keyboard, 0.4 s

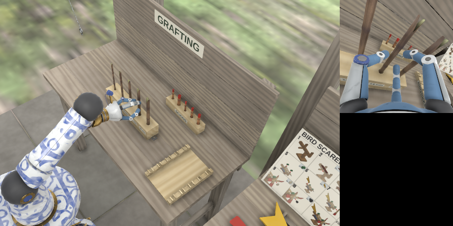R -105 1145 963, 84 16 52, 53 -2 -85, 36, tips 0 -27 146, 22 13 146, -22 13 146. Base. Camera 2067, 3 78 63, 100 -4 0

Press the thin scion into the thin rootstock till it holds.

> a30 r55 s19
